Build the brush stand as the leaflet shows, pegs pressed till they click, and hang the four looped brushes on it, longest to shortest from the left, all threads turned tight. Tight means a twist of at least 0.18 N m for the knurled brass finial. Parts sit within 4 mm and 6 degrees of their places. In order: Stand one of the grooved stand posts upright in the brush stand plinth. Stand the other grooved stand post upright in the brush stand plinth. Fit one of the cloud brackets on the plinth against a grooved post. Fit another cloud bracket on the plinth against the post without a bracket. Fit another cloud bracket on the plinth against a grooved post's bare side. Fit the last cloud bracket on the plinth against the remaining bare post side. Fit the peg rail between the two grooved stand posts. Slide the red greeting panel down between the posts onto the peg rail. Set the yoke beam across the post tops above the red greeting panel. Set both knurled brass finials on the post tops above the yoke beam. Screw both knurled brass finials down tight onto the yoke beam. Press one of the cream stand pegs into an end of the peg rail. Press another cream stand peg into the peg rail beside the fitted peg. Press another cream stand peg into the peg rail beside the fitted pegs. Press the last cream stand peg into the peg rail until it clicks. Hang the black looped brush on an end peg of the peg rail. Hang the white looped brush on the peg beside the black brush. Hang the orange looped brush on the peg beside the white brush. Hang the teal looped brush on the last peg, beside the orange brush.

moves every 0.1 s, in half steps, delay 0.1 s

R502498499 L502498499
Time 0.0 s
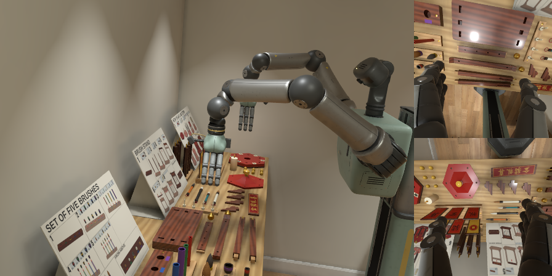C514 R552602732499600500491500400126t500425645i523574647m500574647r477574647e626524746 L515621604501600500509500600126t500576645i523426647m500426647r477426647e577537562

R504496499 L502496499
R503490497e495492498 L503490497e497494503
R501480497e493482498 L503480497e497484503
R501472497e493474498 L504472499e497476503
R504464499e495466498 L502466499e498468505
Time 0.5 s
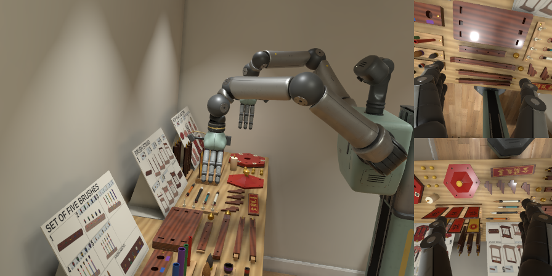C514 R551600732500600500491500400126t500425645i523574647m500574647r477574647e626522746 L515619603501600500509500600126t500576645i523426647m500426647r477426647e577535562

R504456499e494458496 L502456499e498462505
R504448499e495454493 L504448499e498458507
R502444499e495454491 L503446497e501456508
R501450497e493456494 L501450497e498458507
R503456497e494458496 L502456499e496462506
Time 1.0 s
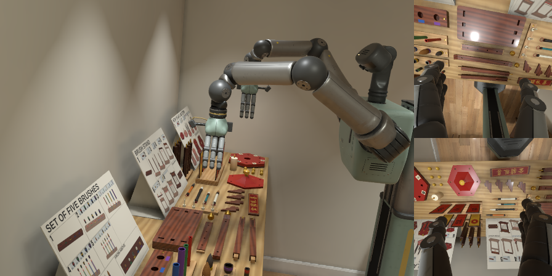C514 R552587732500600500491500400126t500425645i523574647m500574647r477574647e627511746 L515606603500600500509500600126t500576645i523426647m500426647r477426647e578524563

R501456497e494458496 L502458499e498462505
R502456499e493460498 L504460499e498460505
R504458499e493460498 L504458499e498460505
R504456499e494458496 L503454497e498460505
R503456497e494458496 L503456497e498462505
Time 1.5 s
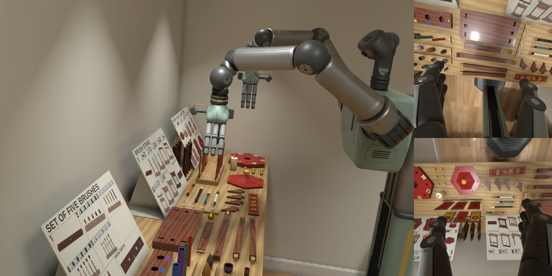C514 R552576732500600500491500400126t500425645i523574647m500574647r477574647e626500746 L515595604501600500509500600126t500576645i523426647m500426647r477426647e578512563

R503458497e492462497 L504462499e495464504
R501456497e492460497 L502458499e496464506
R502458499e492458497 L502458499e496462506
R502456499e494458496 L502456499e498460505
R504458499e493460498 L503460497e498462505
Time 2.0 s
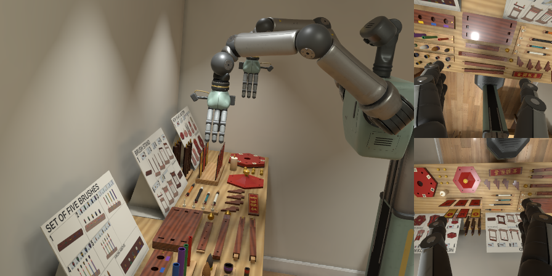C514 R551564732500600500491500400126t500425645i523574647m500574647r477574647e626488745 L515583604501600500509500600126t500576645i523426647m500426647r477426647e578501563

R503456497e492458497 L503456497e498460505
R503456497e492458497 L504456499e498462505
R503456497e494458496 L504456499e496462506
R504458499e492460497 L503458497e496462506
R502456499e492460497 L503456497e498462505
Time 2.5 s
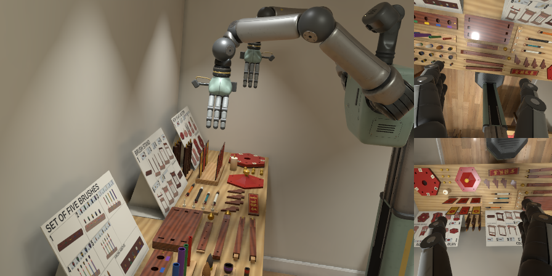C514 R552553732500600500491500400126t500425645i523574647m500574647r477574647e627477746 L515572604501600500509500600126t500576645i523426647m500426647r477426647e578489563

R501458497e492460497 L502458499e496462506
R503456497e494458496 L502456499e496460506
R504456499e494458496 L503458497e496462506
R504456499e492460497 L503458497e498462505
R503458497e492462497 L504460499e498462505
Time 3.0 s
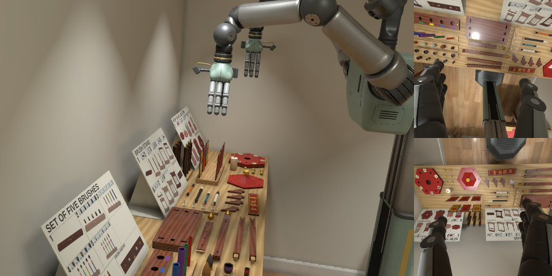C514 R551541732500600500491500400126t500425645i523574647m500574647r477574647e627465746 L515560604501600500509500600126t500576645i523426647m500426647r477426647e578478563

R503464497e493462498 L504464499e496464506
R502472499e492466501 L504470499e493470503
R502480499e492478501 L503482497e494482502
L501492497
hold
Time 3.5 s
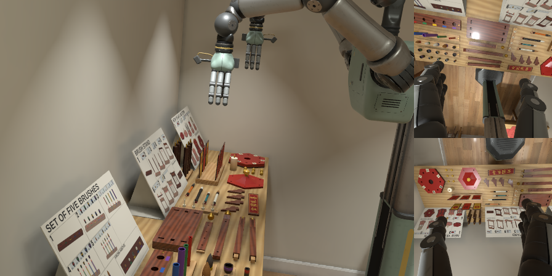C514 R551534732499600500491500400126t500425645i523574647m500574647r477574647e626456746 L515553604501600500509500600126t500576645i523426647m500426647r477426647e577469562

L504496499
hold
hold
hold
R504496499
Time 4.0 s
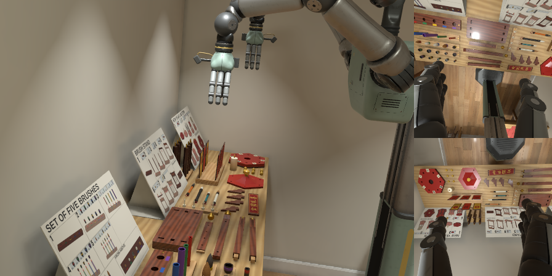C514 R551534732500600500491500400126t500425645i523574647m500574647r477574647e626456746 L515553604501600500509500600126t500576645i523426647m500426647r477426647e577469562

R506498504501502502500
R507498512501504502500
R510498520499508503500
R511500528498510505500e516504513
R514502537498514505500e523504517
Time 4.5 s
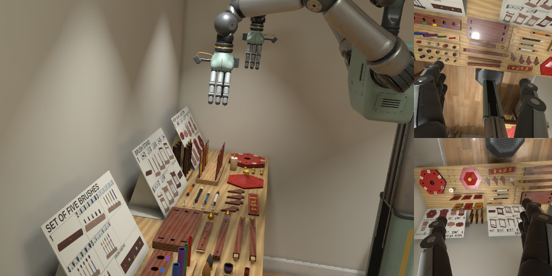C514 R552534736498600499486499401126t500425645i523574647m500574647r477574647e628457748 L515553604501600500509500600126t500576645i523426647m500426647r477426647e577469562

R519504544498516507500e525508521
R521508550497518508500e532514528
R524512551495520508500e535518530
R527518554495522508500e541522534
R529524553493522509500e541528536
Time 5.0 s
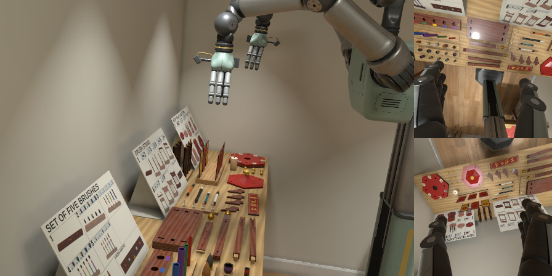C514 R557537749491600497470494405126t500425645i523574647m500574647r477574647e638460756 L515553604501600500509500600126t500576645i523426647m500426647r477426647e577469562

R532532552490524508500e546536538
R532540546488526509500e547544540
R531550537486526509500e547550540
R528558528484526508500e545556539
R525566514481526507500e540566538
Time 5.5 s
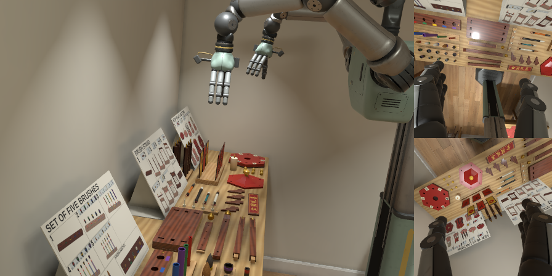C514 R564549762481598488450480415126t500425645i523574647m500574647r477574647e652471767 L515553604501600500509500600126t500576645i523426647m500426647r477426647e577469562

R520570501479522508500e535574536
R519568495482512509500e535572530
R519556495489500506500e526560522
R520552490494492507500e517556517
R517550483494488507500e512558515
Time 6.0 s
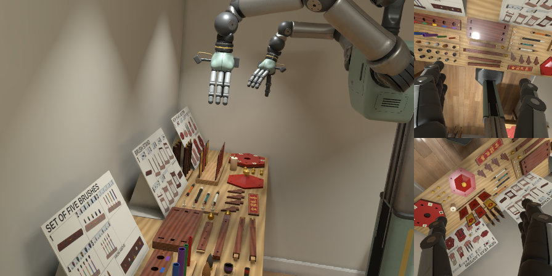C514 R569567763474593476443465426126t500425645i523574647m500574647r477574647e663490776 L515553604501600500509500600126t500576645i523426647m500426647r477426647e577469562

R513552474494484507500e509558514
R508552465494482507500e501562513
R503550456494480507500e492566512
R497550446497476508500e482566509
R491548437497472508500e471564507
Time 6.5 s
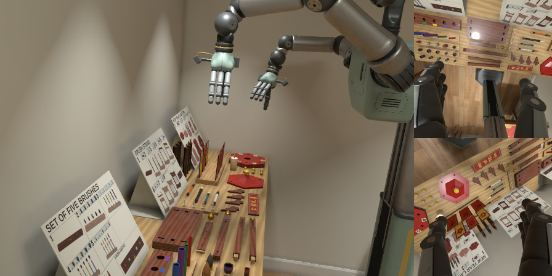C514 R570581754473590466459457420126t500425645i523574647m500574647r477574647e665505779 L515553604501600500509500600126t500576645i523426647m500426647r477426647e577469562

R488542430497470508500e465560505
R484536423499468509500e462558502
R485532420502468510500e455550500 Le497502508
R483528416502464510500e448540498
R482522413504462511500e440534495
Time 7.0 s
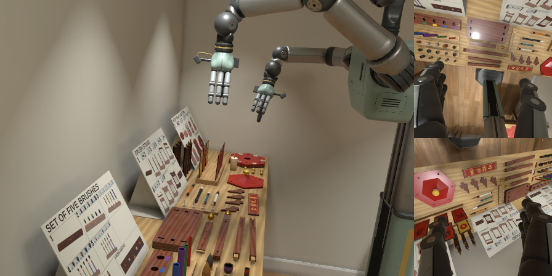C514 R566592734477588458486454412126t500425645i523574647m500574647r477574647e657519780 L515553604501600500509500600126t500576645i523426647m500426647r477426647e577469562

R482516419506462511500e437528492
R486514424508462510500e436518490
R488510428509462512500e436508488
R491506431511460513500e435500486
R493504441513462512500e437488485
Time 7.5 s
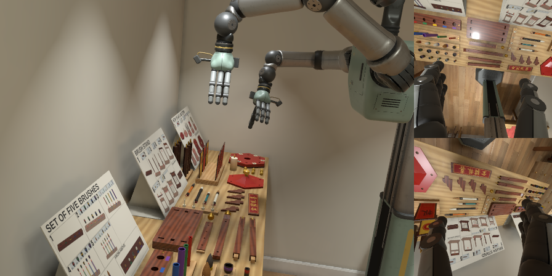C514 R561597713484589456524461411126t500425645i523574647m500574647r477574647e641525778 L515553604501600500509500600126t500576645i523426647m500426647r477426647e577469562

R494502449515462511500e438486483
R496500456518462513500e440480482
R497500465519464512500e442472481
R496498474519468510500e448468481
R497498480521468509500e449466479
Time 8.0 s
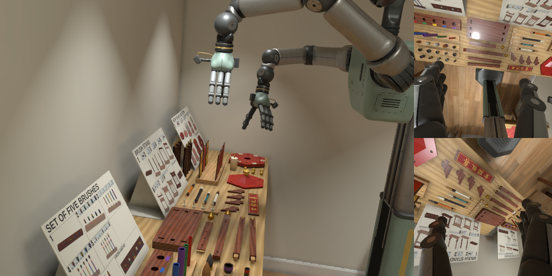C514 R560598702488593466558479421126t500425645i523574647m500574647r477574647e626520773 L515553604501600500509500600126t500576645i523426647m500426647r477426647e577469562

R499496487521470509500e458464480
R499494496520472507500e462462480
R498494501520474507500e467462480
R498494505520478507500e468462478
R497494510520480507500e473464478
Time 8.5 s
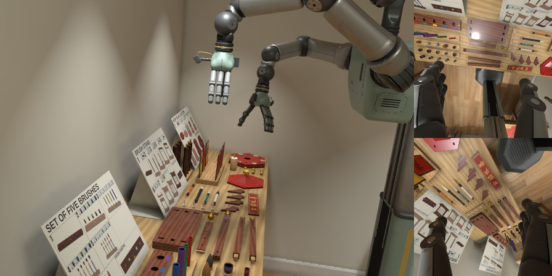C514 R558597701488597481578497437126t500425645i523574647m500574647r477574647e616509768 L515553604501600500509500600126t500576645i523426647m500426647r477426647e577468562

R496490512519482506500e475464479
R499492513517484504500e480468480
R499490513517484504500e482468481
R499490513515488505500e485472482
R499490513512490504500e488478485
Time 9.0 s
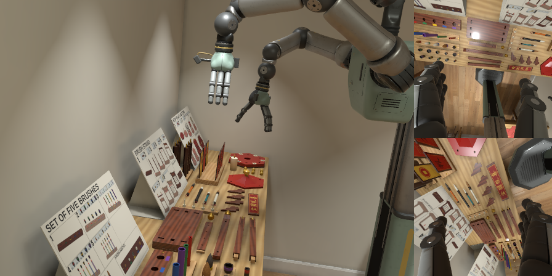C514 R557595705485599495587511451126t500425645i523574647m500574647r477574647e611500764 L515553604501600500509500600126t500576645i523426647m500426647r477426647e577469562

R498492511510492503500e491480488
R499494509507494502500e492484490
R500494506507496502500e493488492
hold
hold
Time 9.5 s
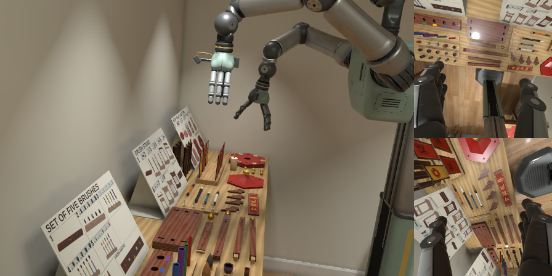C514 R556594708483598501589516457126t500425645i523574647m500574647r477574647e610495762 L515553604501600500509500600126t500576645i523426647m500426647r477426647e577468562

R504498499
R504498499500498500500
hold
R502498499500500500500 Lt500499500i500501500m500501500r500501500
L511520496501500502500t500495500i500505500m500505500r500505500
L521546494500500506500
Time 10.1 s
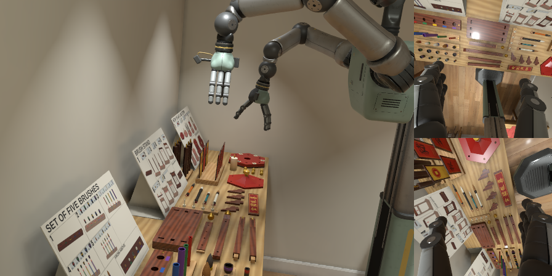C514 R556594709483598501589516458126t500425645i523574647m500574647r477574647e610495762 L515553604501600500509500600126t500576645i523426647m500426647r477426647e577469562

L535576491501498508500t500495500i500505500m500505500r500505500
L543598490502498510500t500496500i500504500m500504500r500504500
L549610488502498512500t500496500i500505500m500505500r500505500
L548610492502498512500i500504500m500504500r500504500
L549610494501498513500t500497500i500504500m500504500r500504500
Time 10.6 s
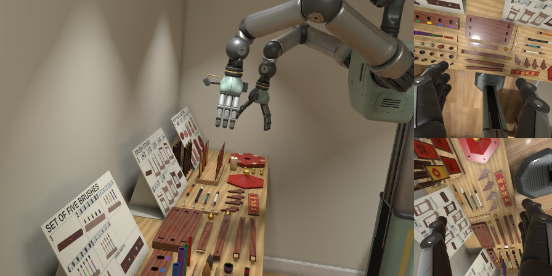C514 R556594708483598501589516458126t500425645i523574647m500574647r477574647e610495762 L523574602493600500508500600117t500568645i523434647m500434647r477434647e576477549

L548608492501498513500t500497500i500504500m500504500r500504500e485550482
L550612492502498512500t500497500i500504500m500504500r500504500e484558485
L548610492502496512500t500497500i500504500m500504500r500504500e481582479
L550614492501498513500t500497500i500504500m500504500r500504500e482608475
L548610490501498513500t500497500i500504500m500504500r500504500e487604482
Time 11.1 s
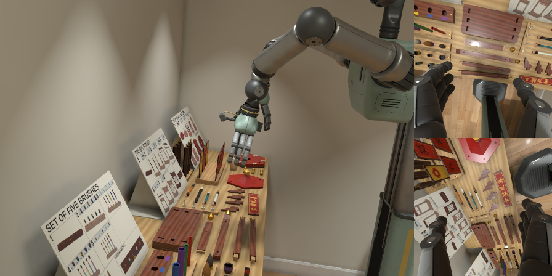C514 R556594709483598501589516458126t500425645i523574647m500574647r477574647e610495762 L536605601482598501505500600106t500564645i523440647m500440647r477440647e572494542

L550612490502498512500t500496500i500504500m500504500r500504500e490594491
Re494500496 L548608490502498512500i500504500m500504500r500504500e498596490
L550612492501498513500t500496500i500504500m500504500r500504500e500598496
L548610492501498513500i500504500m500504500r500504500e510604492
L541590495502498510500t500496499i500504500m500504500r500504500e517592489
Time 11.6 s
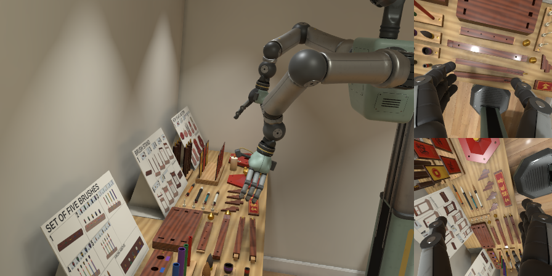C514 R556594708483598501589516458126t500425645i523574647m500574647r477574647e610495762 L548636599472596501503500600096t500559646i523446647m500446647r477446647e570521539

L536574493501498508500t500496499i500505500m500505500r500505500
L519540495500500506500t500496500i500505500m500505500r500505500
L507514497t500496500i500505500m500505500r500505500
L502500499t500496500i500505500m500505500r500505500
Lt500495500i500505500m500505500r500505500
